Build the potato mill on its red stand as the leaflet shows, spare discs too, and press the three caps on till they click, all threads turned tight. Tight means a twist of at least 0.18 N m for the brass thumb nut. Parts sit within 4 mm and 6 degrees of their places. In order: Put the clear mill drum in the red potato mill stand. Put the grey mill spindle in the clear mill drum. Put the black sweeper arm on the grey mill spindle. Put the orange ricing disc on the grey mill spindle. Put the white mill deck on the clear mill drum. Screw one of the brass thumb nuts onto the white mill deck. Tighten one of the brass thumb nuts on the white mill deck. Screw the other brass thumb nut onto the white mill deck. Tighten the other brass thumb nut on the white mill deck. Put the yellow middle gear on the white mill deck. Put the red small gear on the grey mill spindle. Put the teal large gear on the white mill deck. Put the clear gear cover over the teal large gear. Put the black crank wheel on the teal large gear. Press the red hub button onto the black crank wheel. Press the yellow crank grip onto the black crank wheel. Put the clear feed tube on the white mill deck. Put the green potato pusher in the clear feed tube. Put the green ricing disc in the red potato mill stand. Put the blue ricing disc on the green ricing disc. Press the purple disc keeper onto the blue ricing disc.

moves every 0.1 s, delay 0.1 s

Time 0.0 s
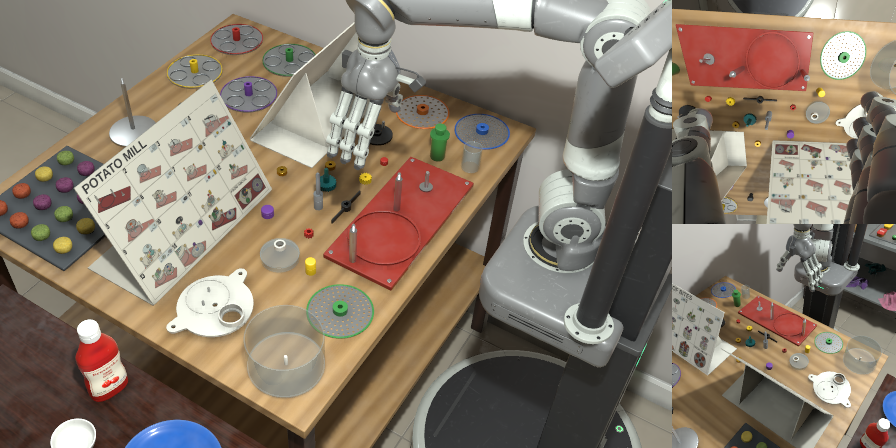C546 R513757559500600500445500417152t500408676i530590678m500590678r470590678e607684529

hold
B496500500
B486500500
B478500500
B481500500
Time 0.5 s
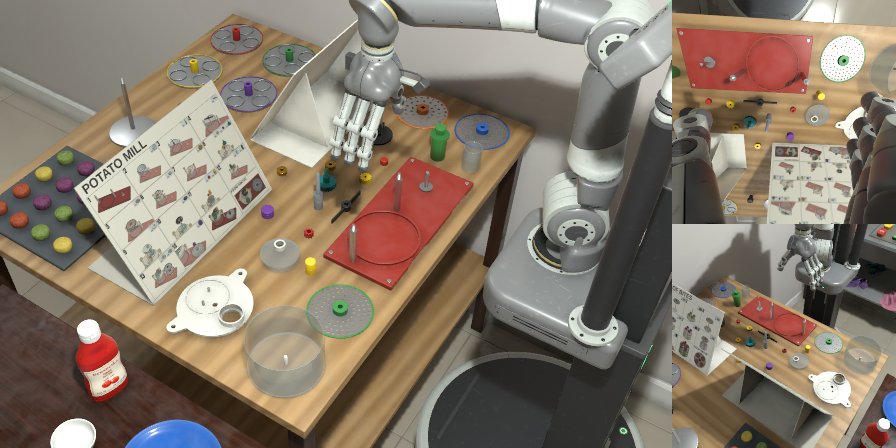C546 R518757556500600500445500417152t500408676i530590678m500590678r470590678e612684526

hold
hold
hold
hold
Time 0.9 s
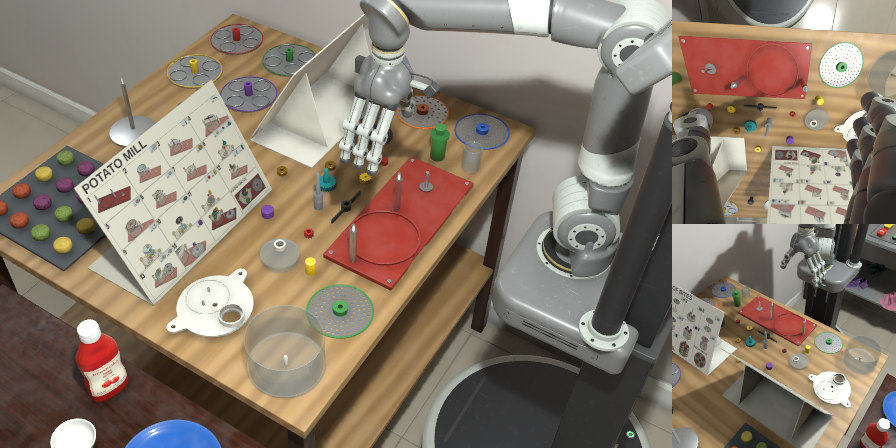C546 R519757555500600500445500417152t500408676i530590678m500590678r470590678e613684525

hold
hold
hold
hold
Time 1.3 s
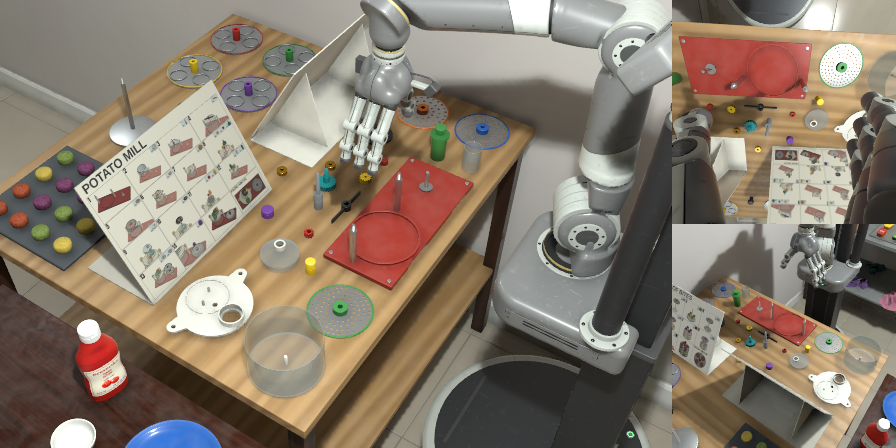C546 R520757555500600500445500417152t500408676i530590678m500590678r470590678e614684525

hold
hold
Re500496500
R500501500e500493500
Re499491500
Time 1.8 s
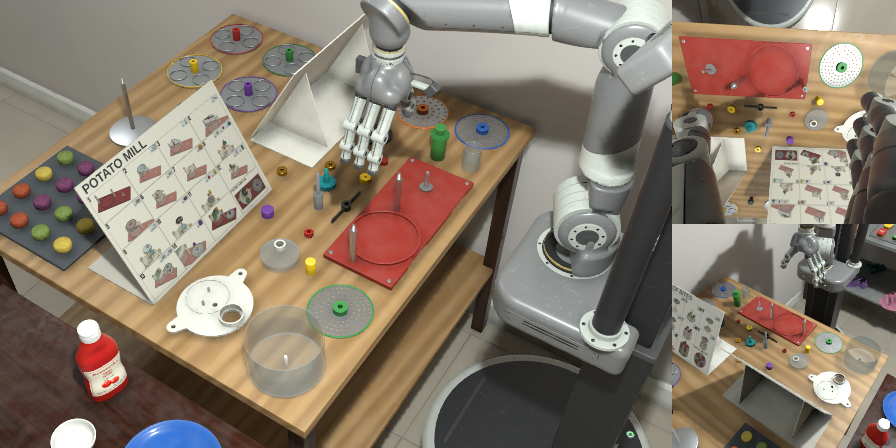C546 R520757555500600500445500417152t500408676i530590678m500590678r470590678e613682525

Re499490500
Re500488500
Re499486500
Re499484500
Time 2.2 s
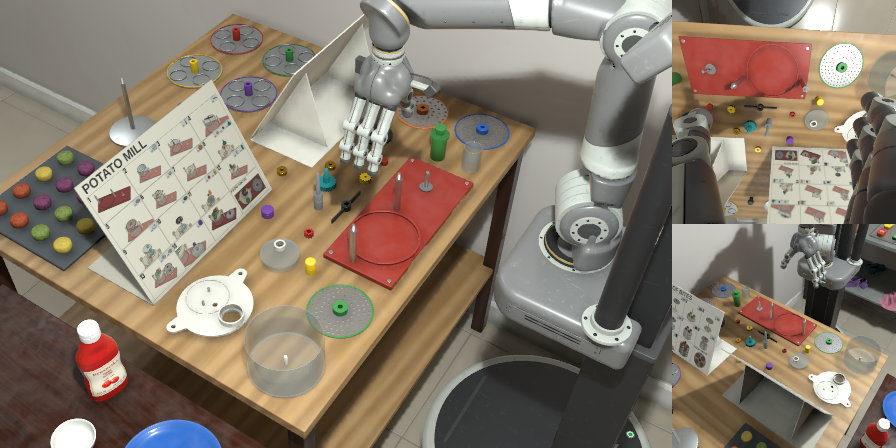C546 R520757555500600500445500417152t500408676i530590678m500590678r470590678e613677525

Re498483501
Re498482501
Re497481500
Re497480500
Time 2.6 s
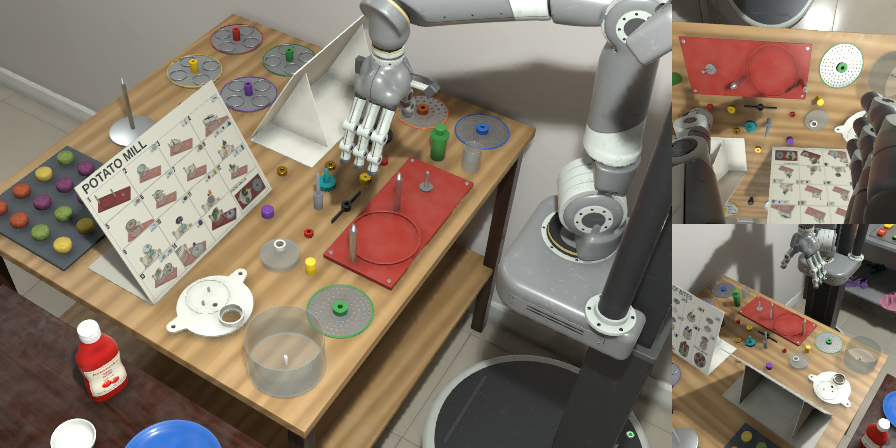C546 R520757555500600500445500417152t500408676i530590678m500590678r470590678e611669525

Re496480501
Re496480501
Re495480501
Re495480501
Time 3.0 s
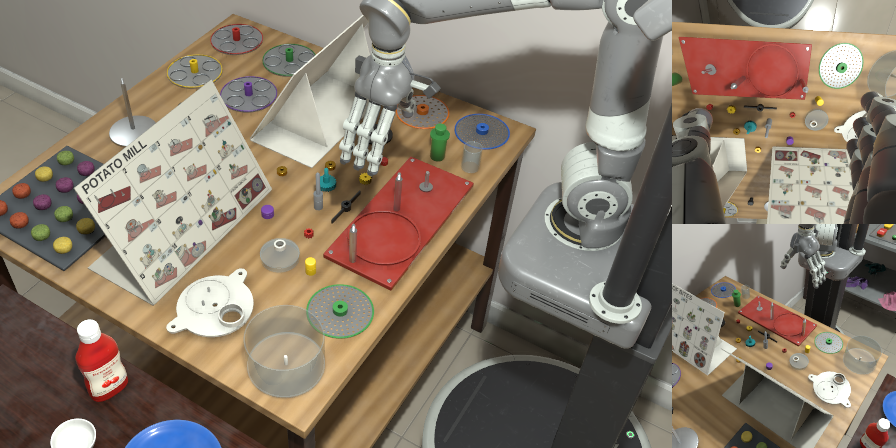C546 R520757555500600500445500417152t500408676i530590678m500590678r470590678e609660525

Re495480501
Re494480501
Re493480501
Re493480501
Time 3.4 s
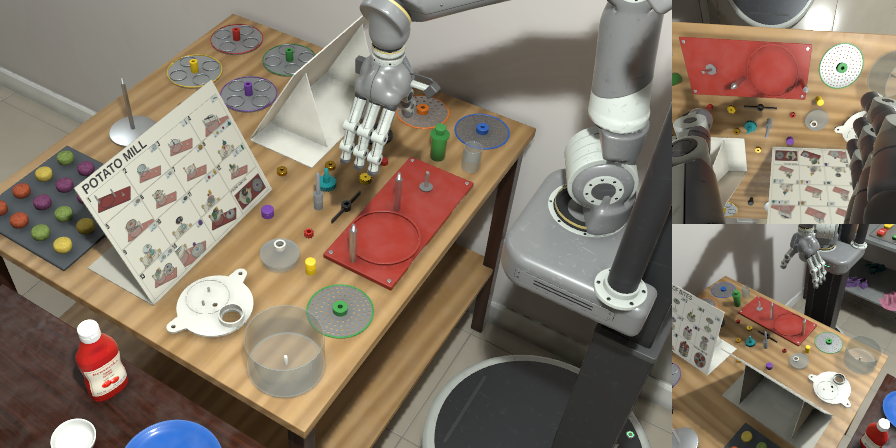C546 R520757555500600500445500417152t500408676i530590678m500590678r470590678e606651526

Re493481501
Re493481501
Re493483501
R500499500e494486501
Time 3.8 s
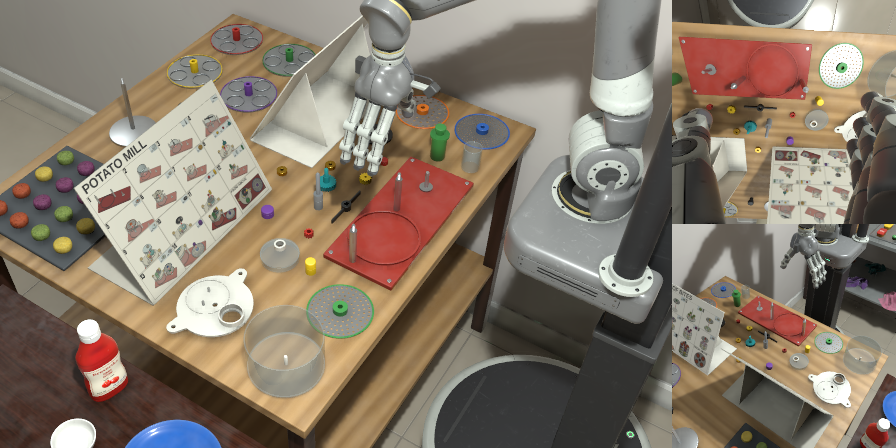C546 R520757555500600500445500417152t500408676i530590678m500590678r470590678e602642527

Re496489501
Re496491501
hold
R500499500e498495500
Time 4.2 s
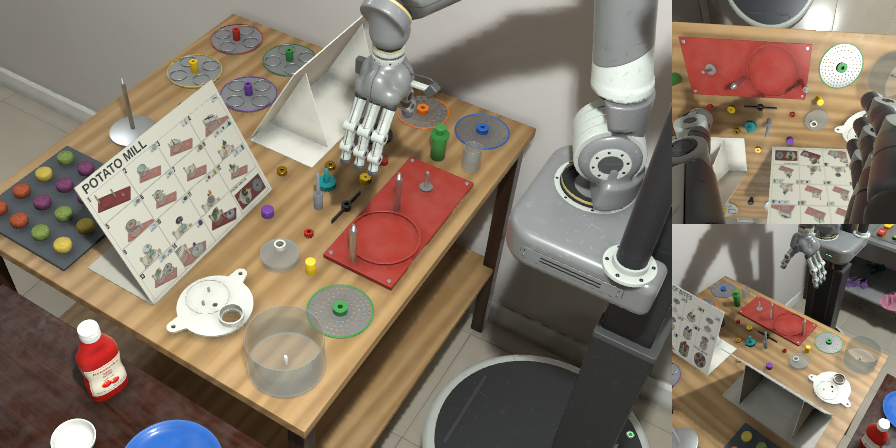C546 R520757555500600500445500417152t500408676i530590678m500590678r470590678e600639527

Re499496500
hold
hold
hold
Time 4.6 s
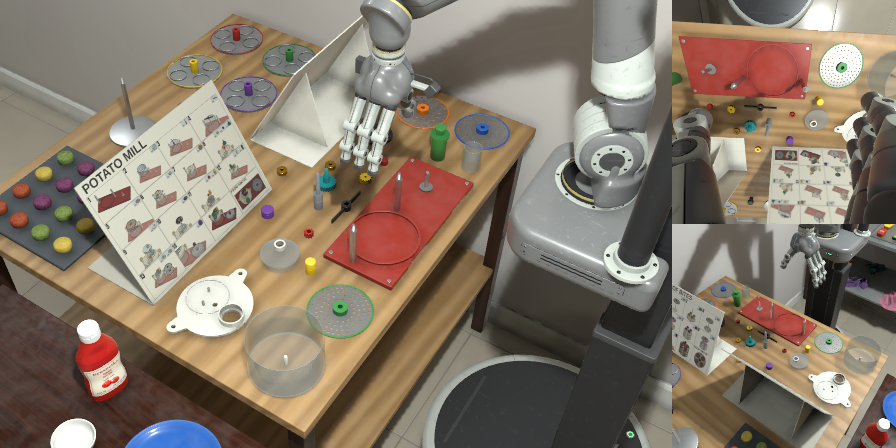C546 R520757555500600500445500417152t500408676i530590678m500590678r470590678e600638527

Ri500501500m500501500r500501500
Rt500494497i500507497m500507497r500507497
Rt500484490i500516491m500516491r500516491
Rt500477483i500520487m500520487r500520487
Rt500477482i500519487m500519487r500519487
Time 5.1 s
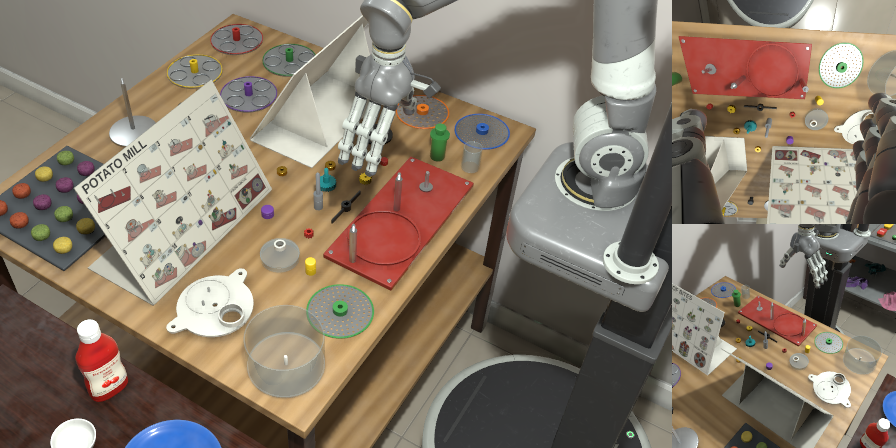C546 R520757555500600500445500417152t500396669i530604671m500604671r470604671e600638527

Ri500515489m500515489r500515489
Rt500492492
Rt500497497
hold
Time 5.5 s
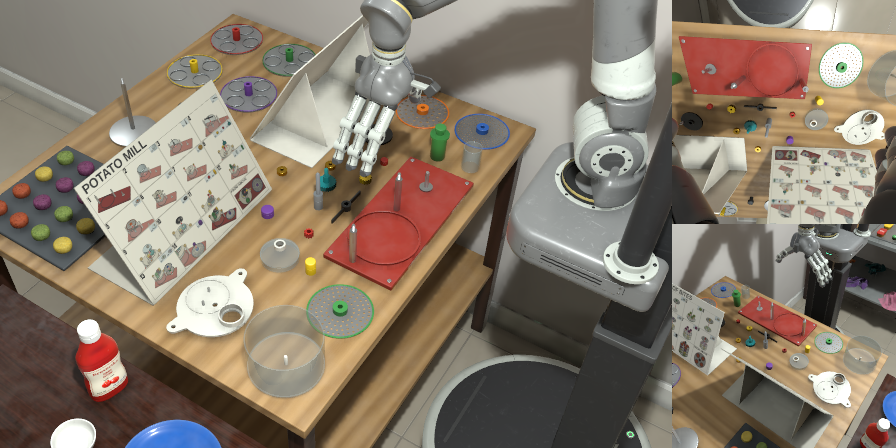C546 R520757555500600500445500417152t500381656i530618661m500618661r470618661e600638527

R498501497500501500500t500505505i500494503m500494503r500494503
R493503489500504500500t500511510i500487508m500487508r500487508
R487508479500507500500t500511510i500488508m500488508r500488508
R481517470500510500500t500512510i500489508m500489508r500489508
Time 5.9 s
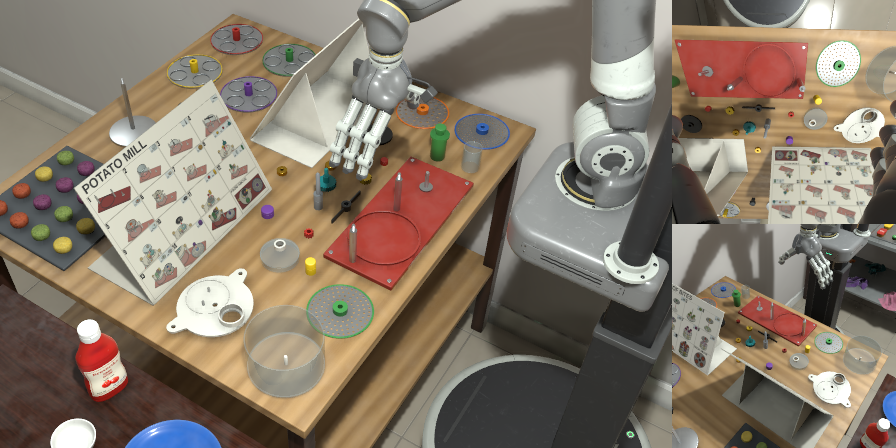C546 R517759550500600500440500420152t500388663i530608667m500608667r470608667e597638527

R477524465500513500500t500506504i500494504m500494504r500494504
R476527463500513501500t500504502i500498501m500498501r500498501
R477527462499513501500t500507504i500496502m500496502r500496502
R477526462499514501500t500500501i500501500m500501500r500501500
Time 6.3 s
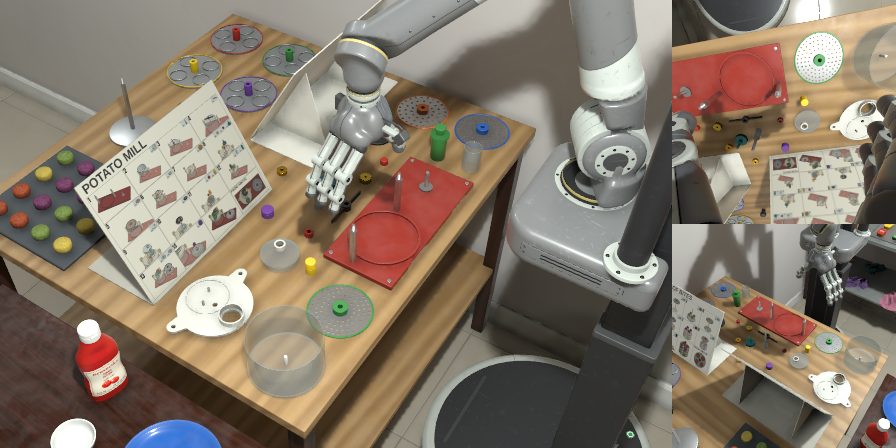C546 R506770534501600500425500434152t500396668i530602670m500602670r470602670e584642525

R476526463500514501500t500505503i500497502m500497502r500497502
R476527462500513501500t500500501i500501500m500501500r500501500
R476527462499513502500i500498501m500498501r500498501
R476527463499513502500
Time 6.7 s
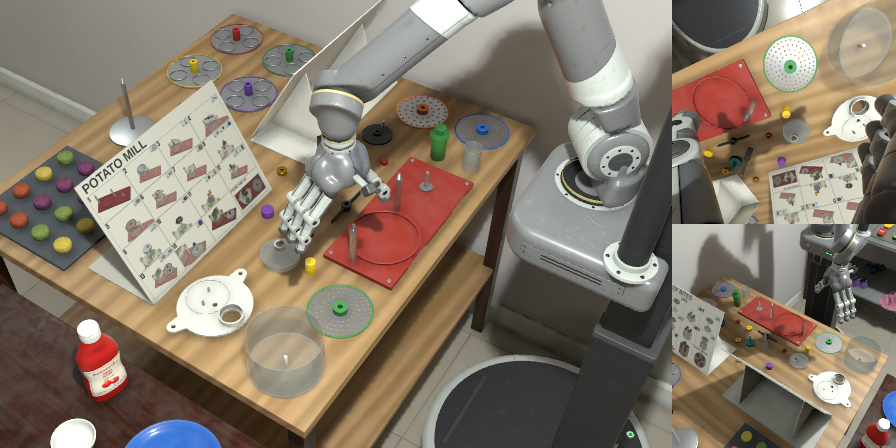C546 R495782517500600500412500452152t500397670i530602671m500602671r470602671e569648519

R476527463499514501500
R476527462500514501500t500501500
R476527462500513502500
R476526463499513502500
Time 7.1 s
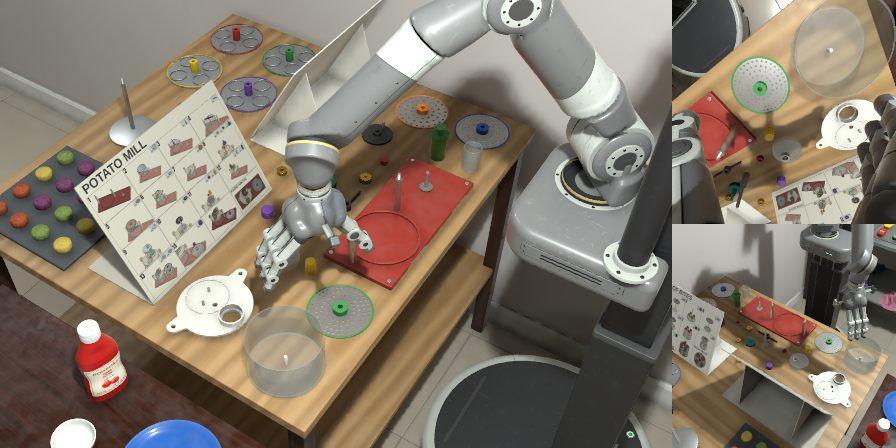C546 R484795501500600500404500472152t500398671i530601672m500601672r470601672e556658510

R477526463499513501500e477526472
R476526463500513501500
R478526465500512502500
R484523475499509502500
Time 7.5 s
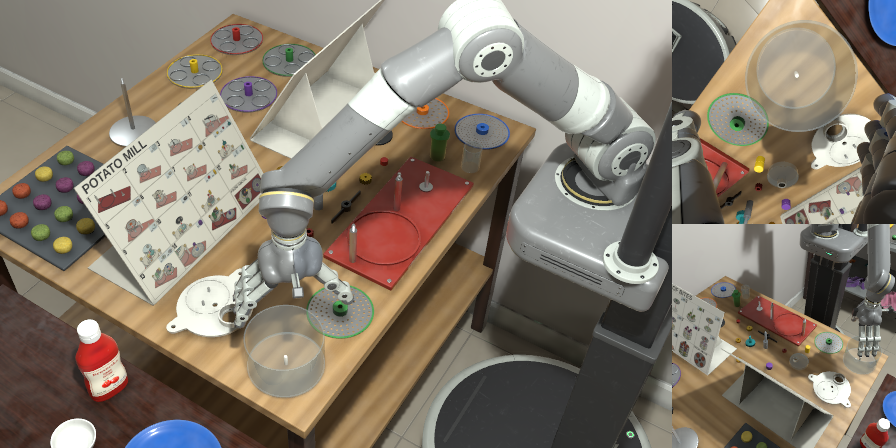C546 R474807484500600500400500492152t500398670i530601672m500601672r470601672e546670497

R490517486499506501500
R495508494
R499502498
R500500500500500501500
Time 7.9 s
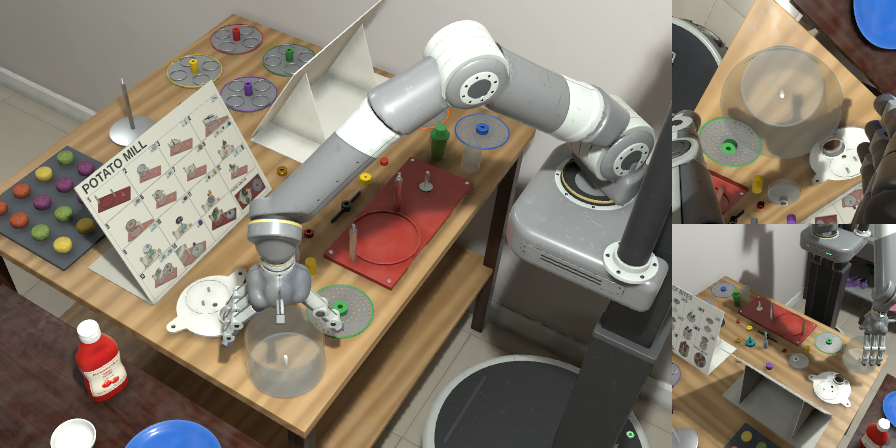C546 R471811480499600500400499497152t500398670i530600672m500601672r470601672e543675495

hold
hold
R500508500
R501516501
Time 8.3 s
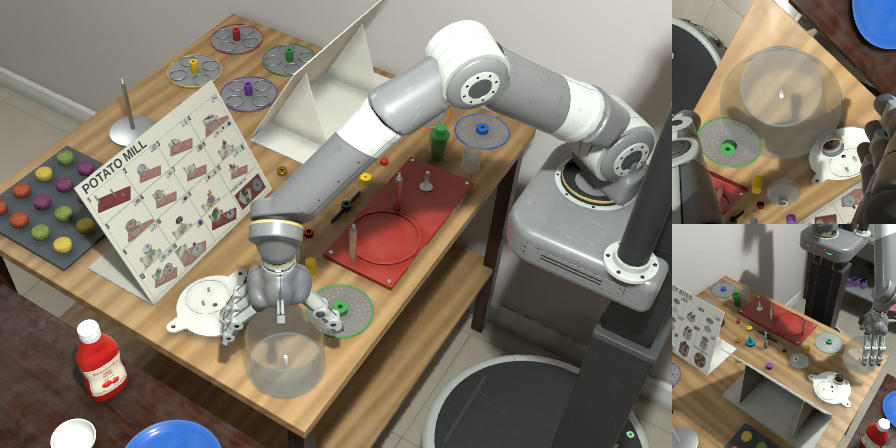C546 R471813480499600500400499498152t500398670i530600672m500601672r470601672e542676494

R501518501
R500515500
R500508500
hold
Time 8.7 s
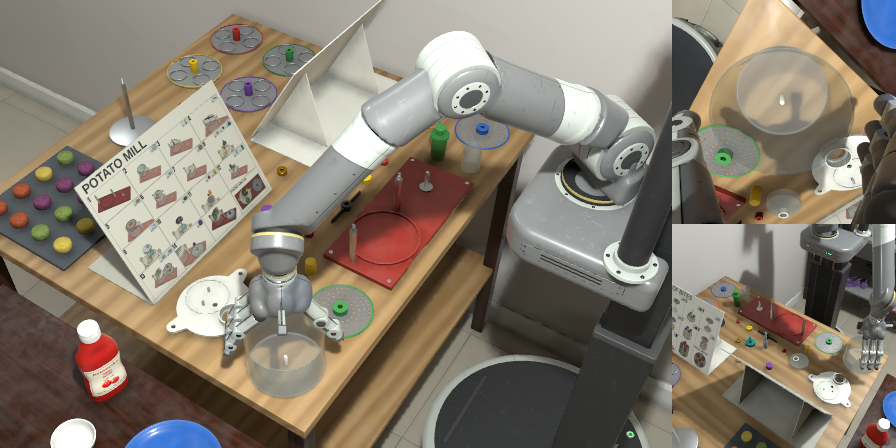C546 R471819481499600500400499498152t500398670i530600672m500601672r470601672e540679494

hold
hold
Rt500505503i500497502m500497502r500497502
Rt500506504i500496503m500496503r500496503
hold
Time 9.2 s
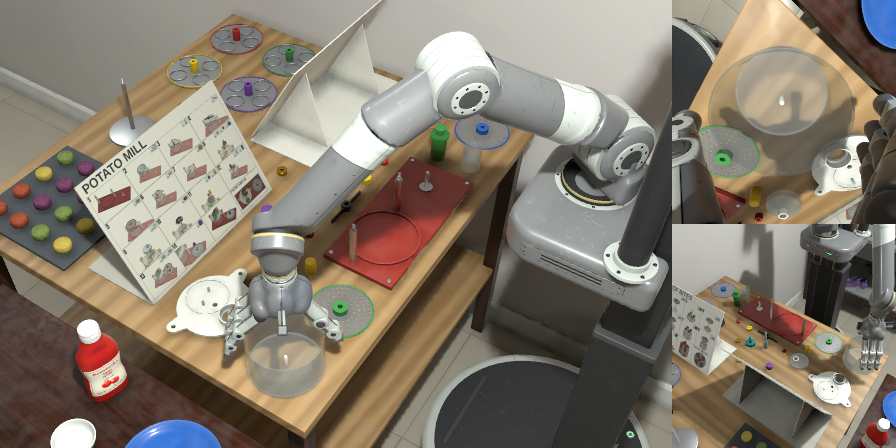C546 R471819481499600500400499498152t500400672i530599673m500599673r470599673e540679494

Rt500506503i500496503m500496503r500496503
Rt500507503i500495503m500495503r500495503
Ri500494503m500494503r500494503
Rt500502501i500493502m500493502r500493502
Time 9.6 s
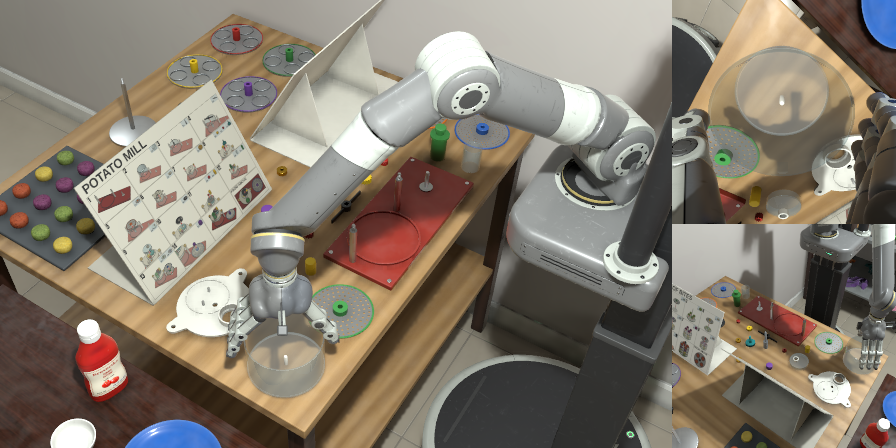C546 R471819481499600500400499498152t500407676i530593677m500593677r470593677e540679494

Ri500494501m500494501r500494501
Rt500501500i500495500m500495500r500495500
Rt500502500i500495500m500495500r500495500
Rt500502500i500495500m500495500r500495500
Rt500501500i500495500m500495500r500495500
Ri500495500m500499500r500495500
Ri500495500r500495500
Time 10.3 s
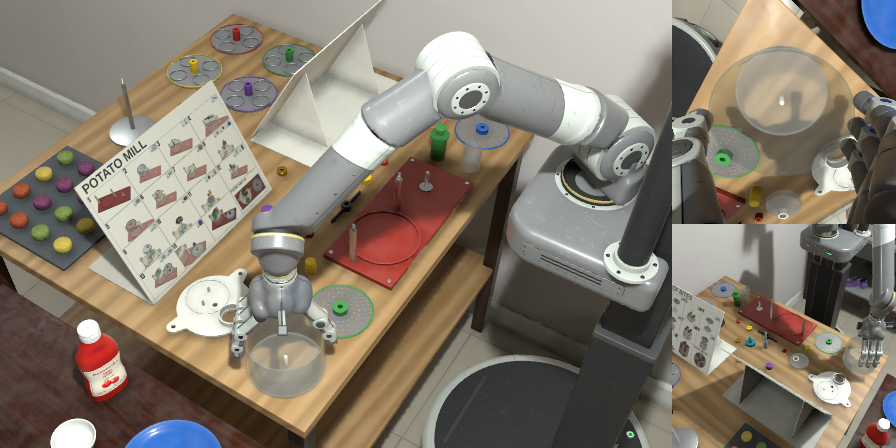C546 R471819481499600500400499498152t500409676i530578678m500584678r470578678e540679494

Ri500495500r500495500
Ri500495500r500499500
Rt500502501i500499500m500498501
Rt500509503i500498501m500495501r500497501
Rt500515505i500495502m500492502r500493502
Rt500518505i500492502m500491502r500491502
Ri500491502
Rm500490502r500491501
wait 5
R500495501
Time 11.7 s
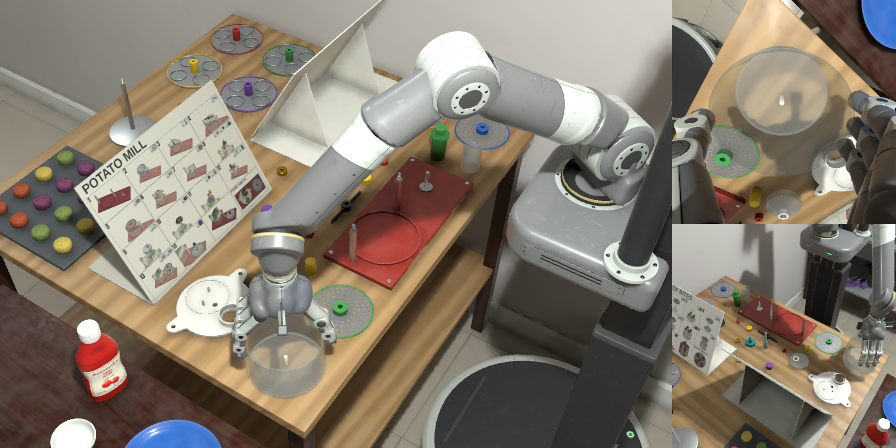C546 R471819481499600500400499498148t500411676i530576679m500582678r470577678e540679494

R500490501
R500488500
R501488500
R501492500
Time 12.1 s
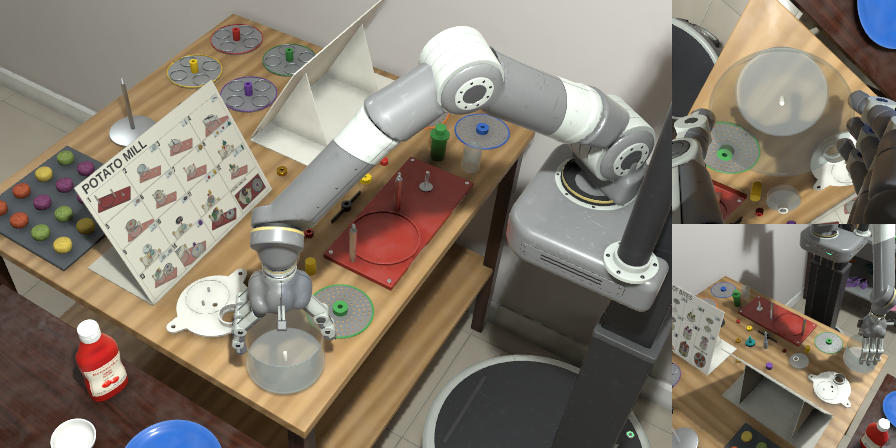C546 R471815481499600500400499498148t500411676i530576679m500582678r470577678e542677494

hold
hold
hold
R500485500
R501469502
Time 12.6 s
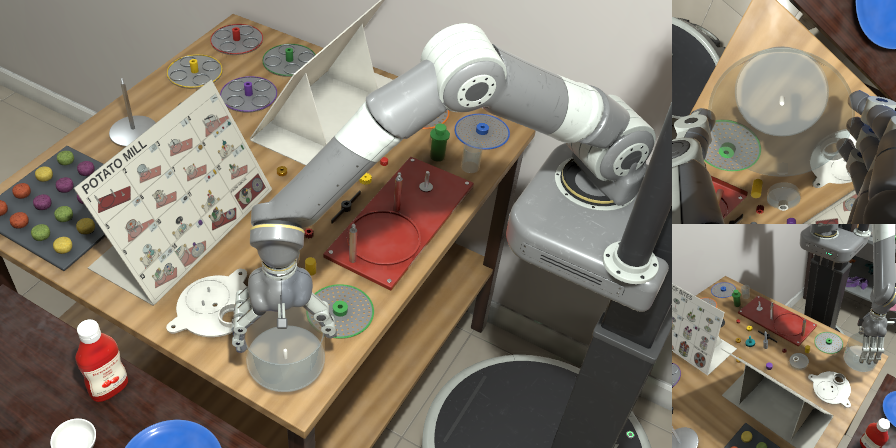C546 R471814481499600500400499498148t500411676i530576679m500582678r470577678e543675495

R505457508
R510455516
R516462527
R523473537
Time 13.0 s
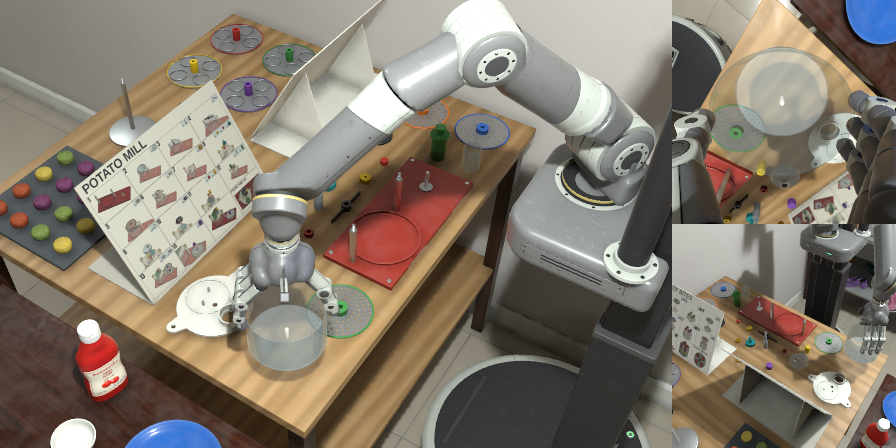C546 R474796486498600500400498497148t500411676i530576679m500582678r470577678e553663500

R526483544
R527488546
R528490546500500499500
R527490545
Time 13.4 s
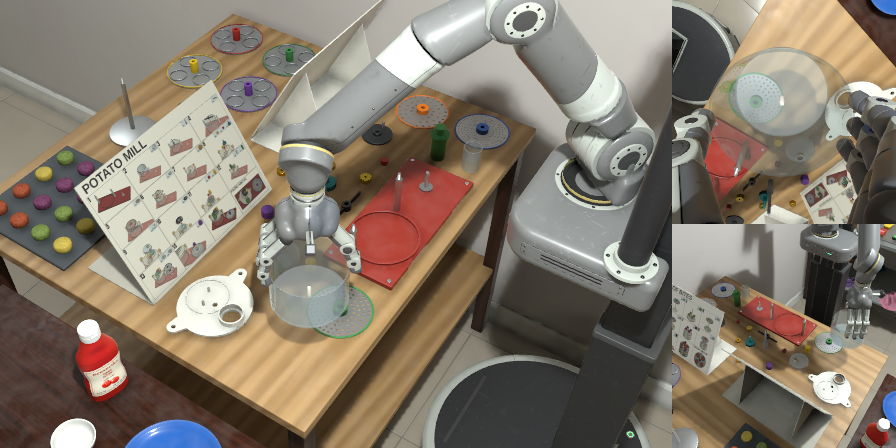C546 R486788505498600500400498497148t500411676i530576679m500582678r470577678e563653511

R527490545
R528490546
R528490546
R527490545
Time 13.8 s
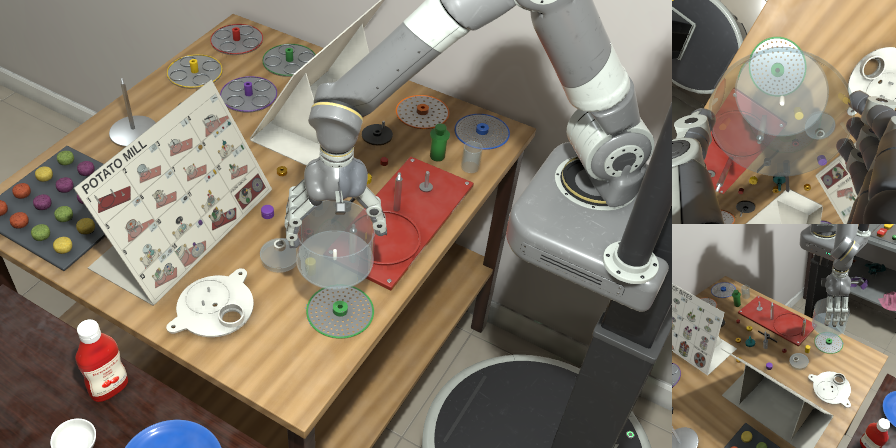C546 R499784525498600499400498497148t500411676i530576679m500582678r470577678e573646520

R527491545500500499500
R528491545
R528490545i500492501m500490503r500490502
R527491545
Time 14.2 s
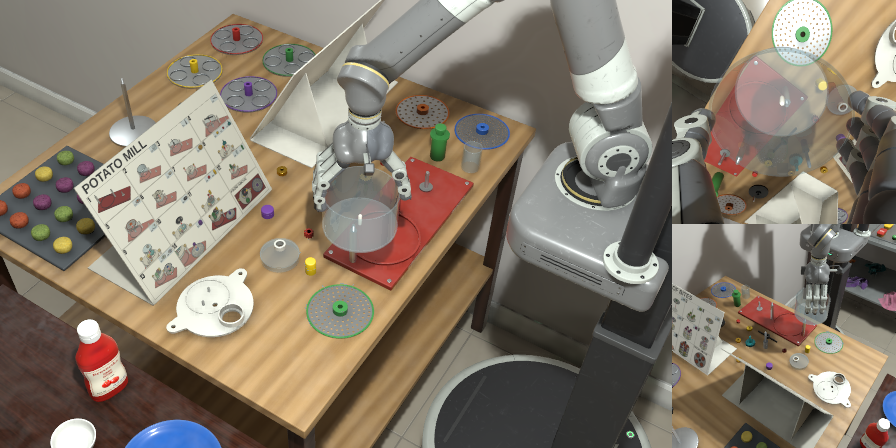C546 R512780545498600499400498497148t500411676i530576679m500582678r470577678e582642527

R525495542
R522501537e504499506
R513511522
R505518507
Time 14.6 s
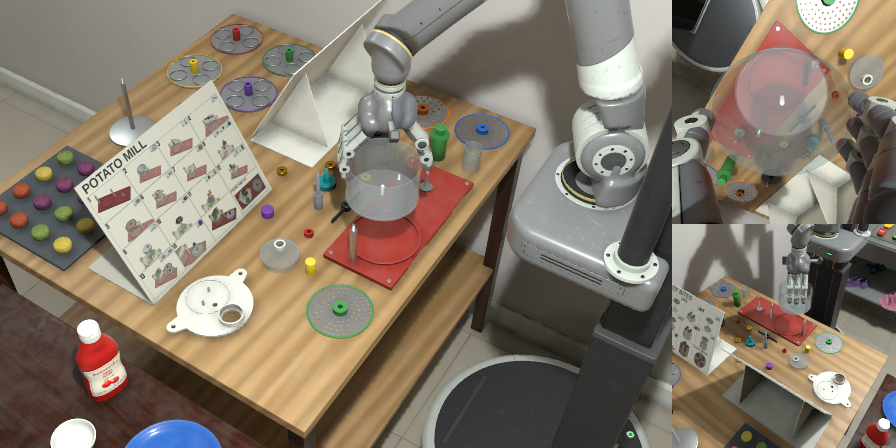C546 R522780562498600499400498497148t500411676i530576678m500582678r470577678e585641530

R501513501
hold
R500499500
hold
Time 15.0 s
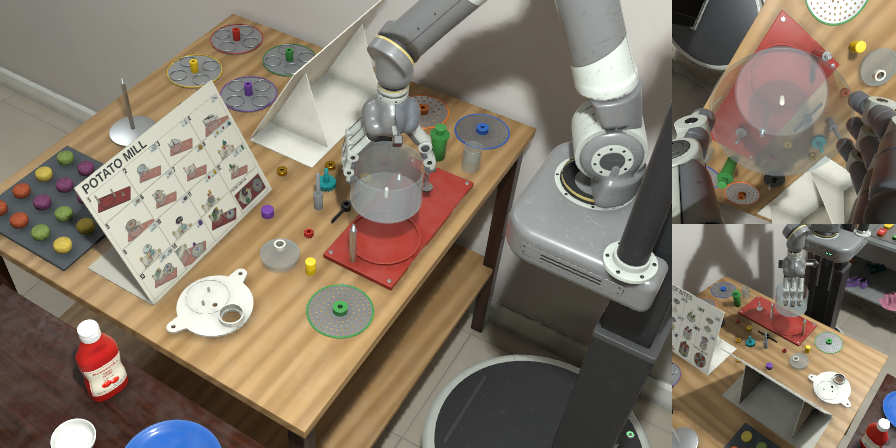C546 R523784563499600499400499497148t500411676i530576678m500582678r470577678e582642531

hold
hold
R501508499
R500519499
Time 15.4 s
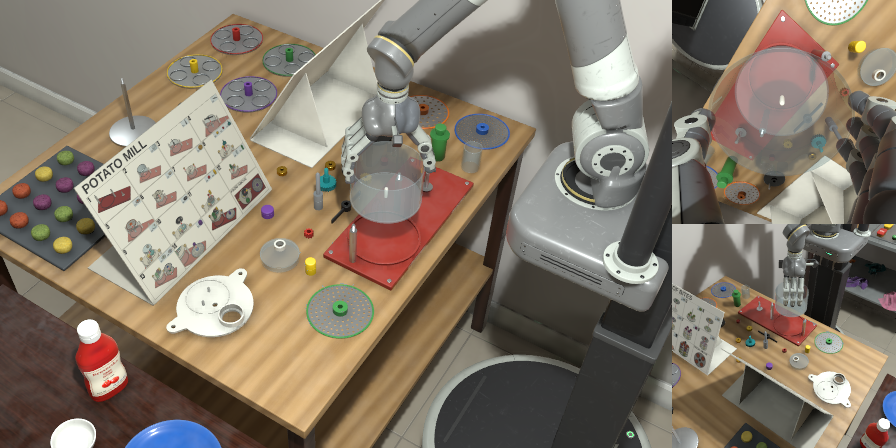C546 R523785563499600499400499497148t500411676i530576678m500582678r470577678e581643531

R499527500
R500531501
R501533500
R501532500
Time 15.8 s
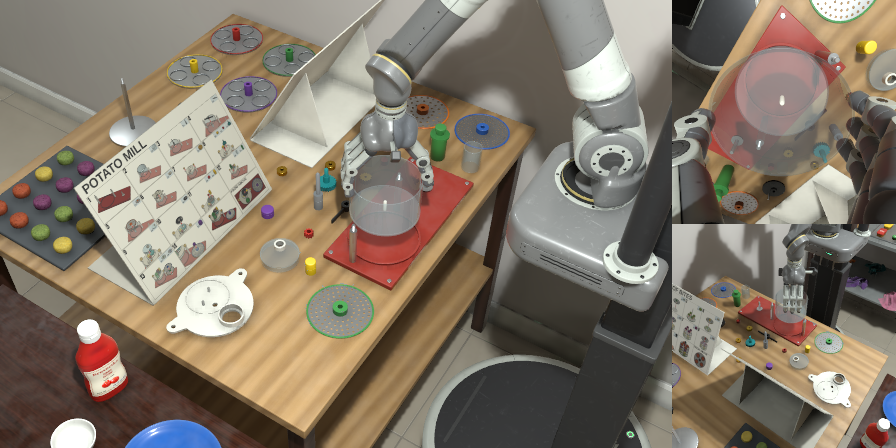C546 R523798563499600499400499497148t500411676i530576678m500582678r470577678e570648534

R500529500
R501524500
R501517500
R501511500
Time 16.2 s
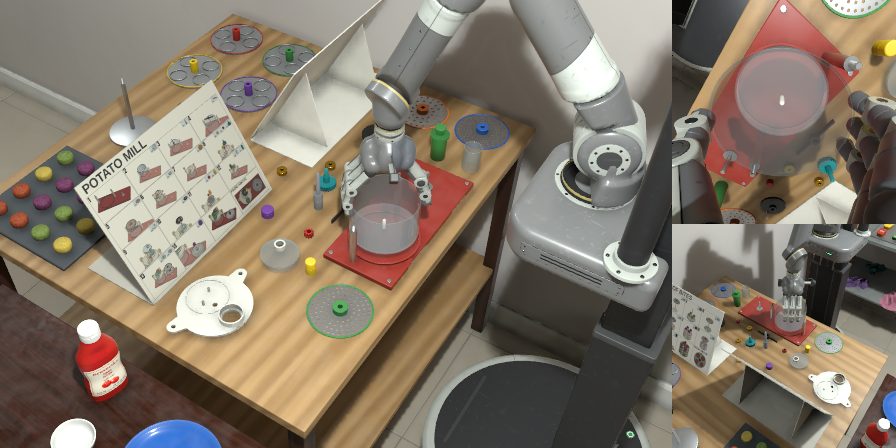C546 R523811563499600499400499497148t500411676i530576678m500582678r470577678e561654538

R500505499
hold
hold
hold
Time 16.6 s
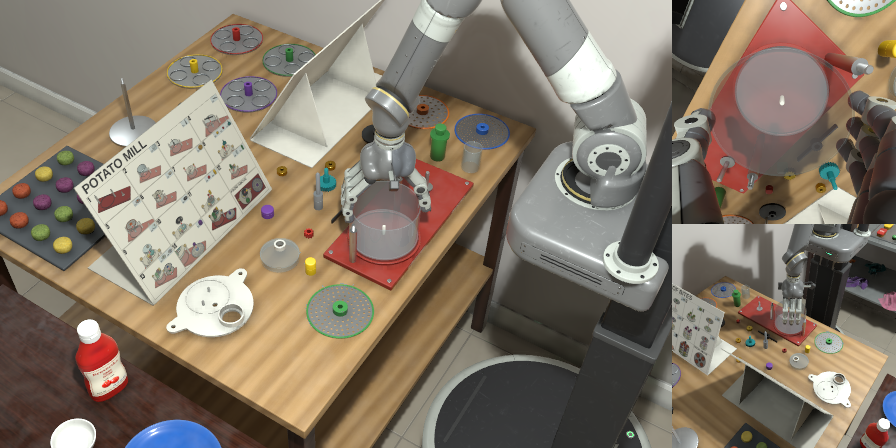C546 R523813563499600499400499497148t500411676i530576678m500582678r470577678e560655539

R501502501
R501505502
R501506501
R501505501
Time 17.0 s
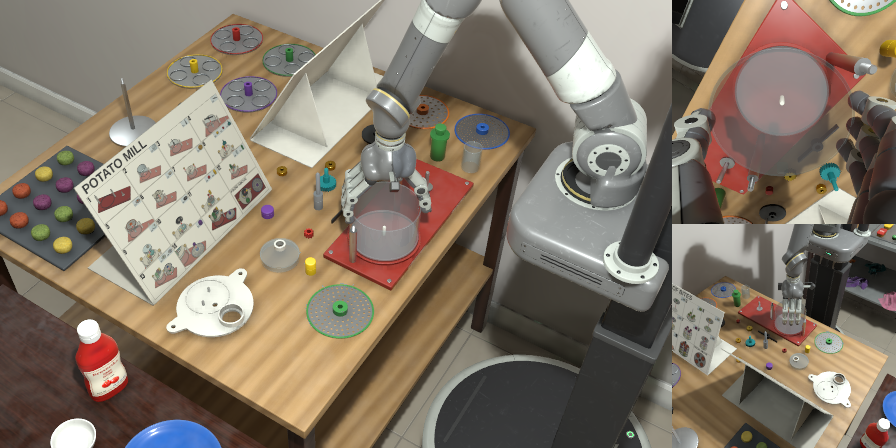C546 R523814563499600499400499497148t500411676i530576678m500582678r470577678e559656540

R501503500
hold
R500500500
hold
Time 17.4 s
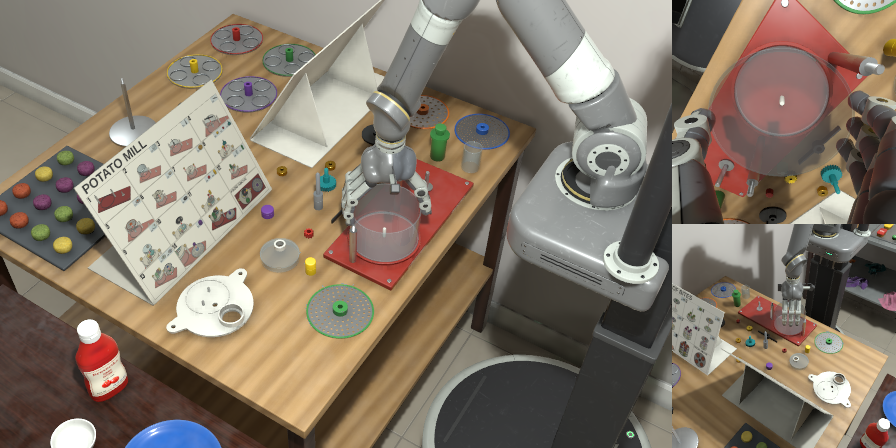C546 R523816563499600499400499497148t500411676i530576678m500582678r470577678e558657541

R500501500t500511504i500494501m500493502r500492502
Rt500504502i500498501m500497501r500497501
Rt500499500i500501500m500501500r500501500
Rt500498500i500502500m500502500r500502500
Rt500498500i500503500m500503500r500504500
Rt500497500i500504500m500504500r500504500
Rt500490495i500513498m500511497r500513498
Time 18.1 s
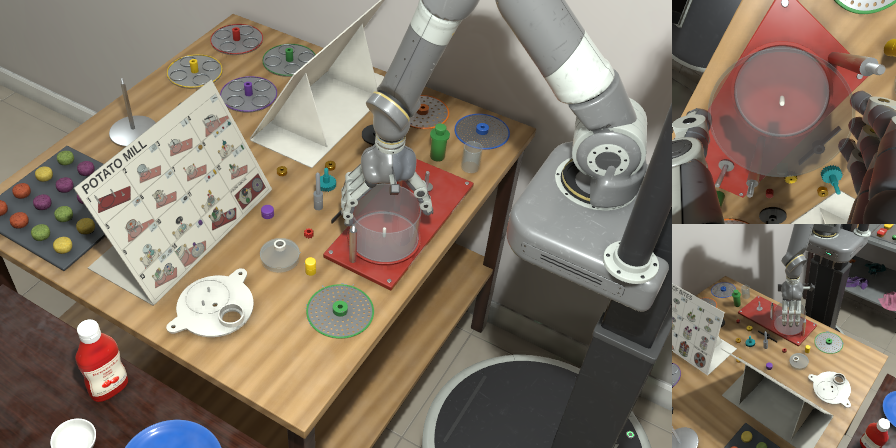C546 R523816563499600499400499497152t500407675i530580678m500586678r470581678e558657541

Rt500487492i500520494m500514494r500519494
Rt500491494
Rt500497498
hold
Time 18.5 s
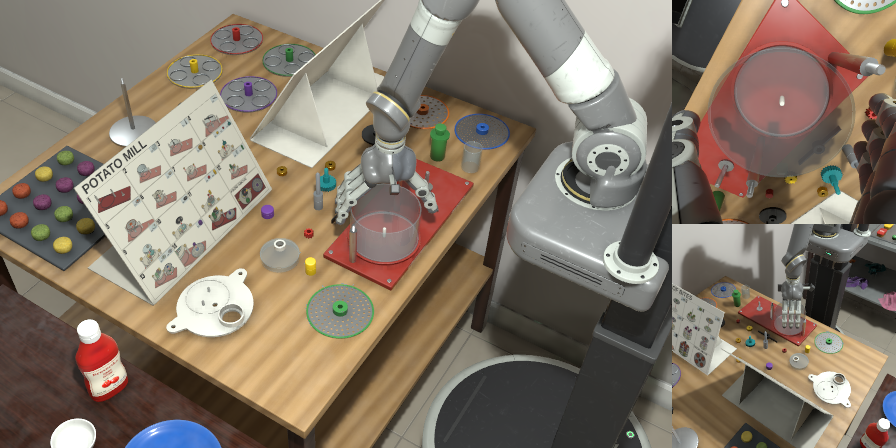C546 R523816563499600499400499497152t500397669i530599673m500599672r470599673e558657541

hold
hold
hold
R500498500
R500492500
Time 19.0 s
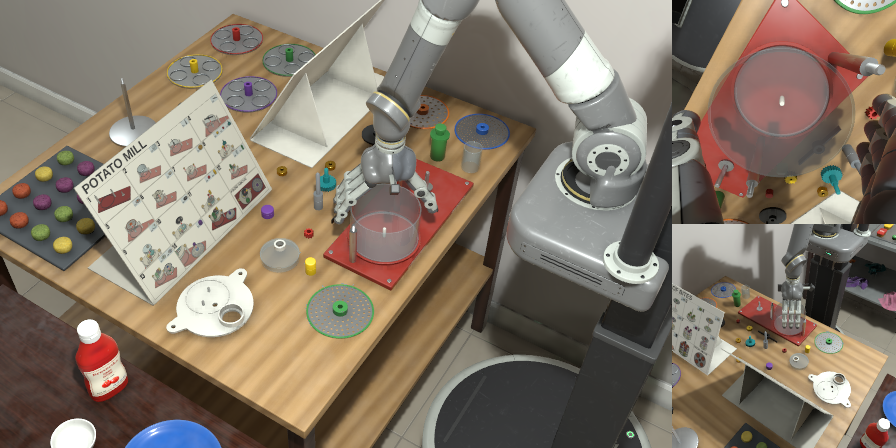C546 R523816563499600499400499497152t500397670i530600672m500600672r470600672e558657541

R500485500
R500483500
R500485500
R500492500
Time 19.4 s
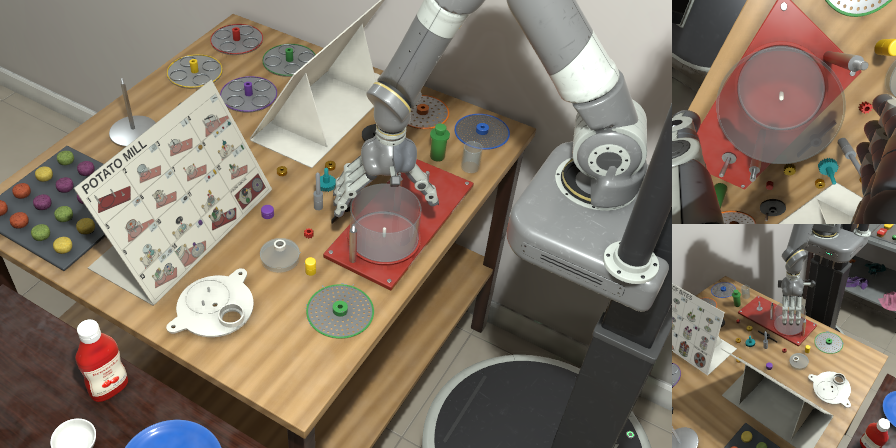C546 R523809563499600499400499497152t500397670i530600672m500600672r470600672e563653538

R500498500
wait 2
Ri500502499r500502499
Rt500503502i500508496m500497502r500508496
Rt500506504i500515492m500494504r500517491
Rt500509505i500519488m500492505r500521487
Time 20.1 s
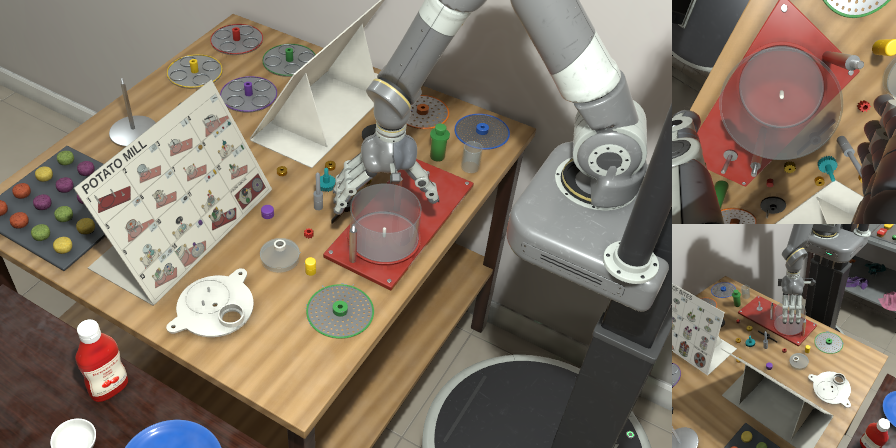C546 R523808563499600499400499497152t500399671i530605670m500599673r470605670e564652538

Rm500493504
Rt500505503i500509494m500495503r500509493
Ri500505496
Ri500503497
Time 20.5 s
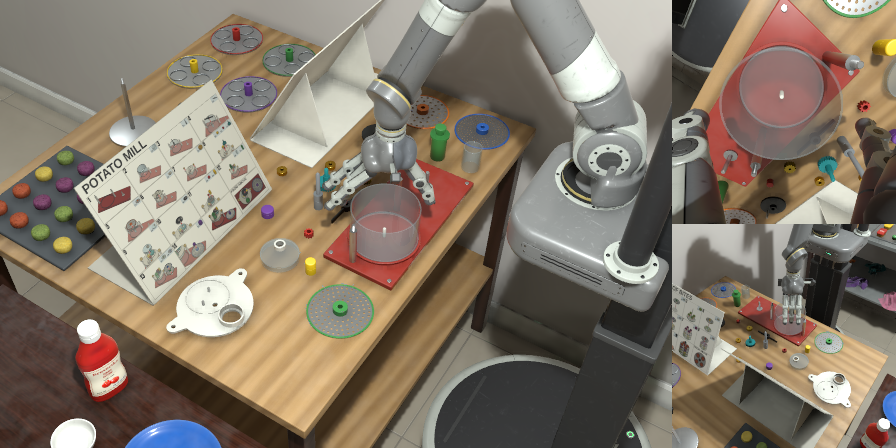C546 R523808563499600499400499497152t500405675i530622659m500591678r470624657e564652538

Ri500502498
R499498501t500510500m500491500
R497494503t500513500m500488500
R494493505m500489499
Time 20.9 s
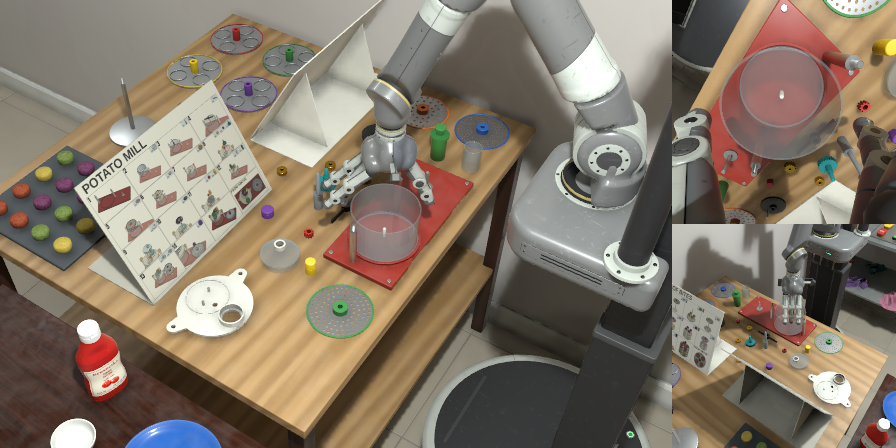C546 R523808563499600499400499497149t500412677i530625656m500585679r470625657e564652537

R491497506t500508499m500490499
R490500507t500508500m500489500
R490500508500500501500t500508500m500488500
R489499508t500507499m500488500
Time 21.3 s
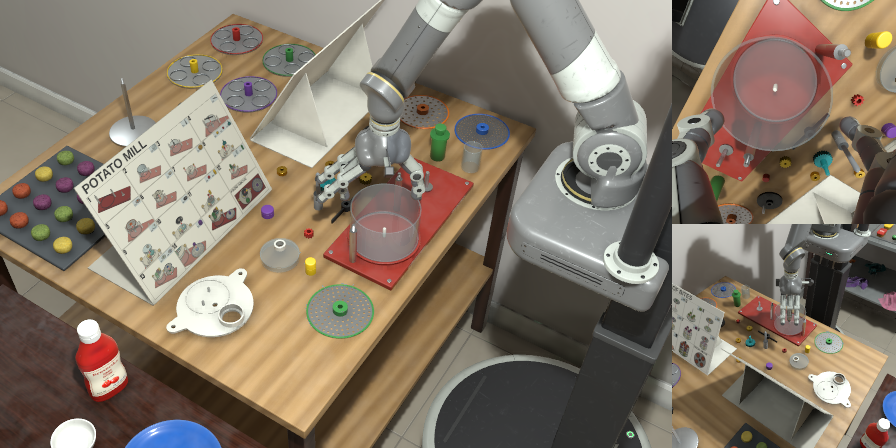C546 R519806566499600499400499497124t500423676i530625656m500570678r470625657e563653539

R490500508t500507499m500488500
R490500508t500507499m500488500e494504499
R490500507t500508500m500488500
R489500507500500501500t500509500m500488500
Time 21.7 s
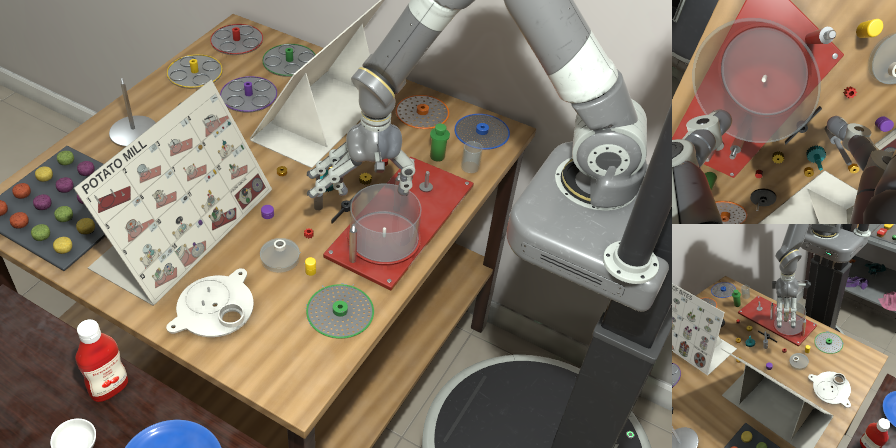C546 R514806570498600499400498497101t500432676i530625656m500556678r470625657e560655539

R490500508t500510500m500488500
R490500508500500501500t500510500m500488500
R490500507t500510500m500488500
R490500508501500501500t500509500m500488500
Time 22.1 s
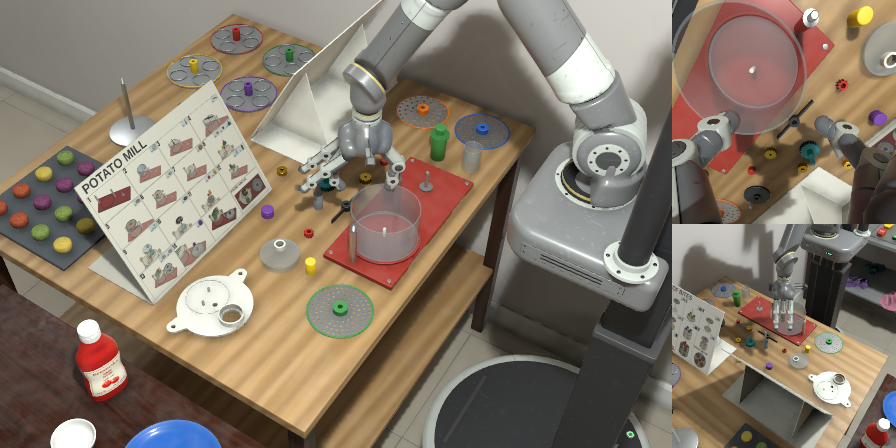C546 R510806573497600499400497498076t500442676i530625656m500541678r470625657e558657541

R490500508t500509500m500488500
R490499507500500501500t500512500m500490500
R490500507t500512500m500495500
R489500508500500501500t500512500m500496500
